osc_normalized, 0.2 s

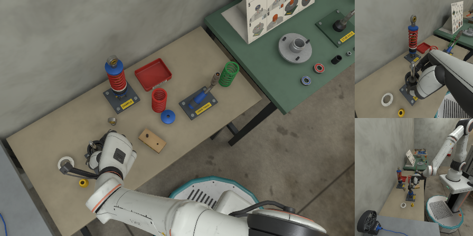R 600 31 175, 49 15 -86, 12 -99 -11, 31, tips 21 31 177, 21 102 178, 9 64 89, -14 60 80, -31 60 72. Camera 343 91 1092, 11 -31 -94, -82 -56 9

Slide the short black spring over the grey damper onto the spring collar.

[0.003, 0.002, -0.178, 0.000, 0.000, 0.000, 0.77, 0.000, 0.000, 0.000, 0.000, 0.000, 0.000, 0.000, 0.000, 0.000, 0.000, 0.000, 0.000, 0.000, 0.000, 0.000]
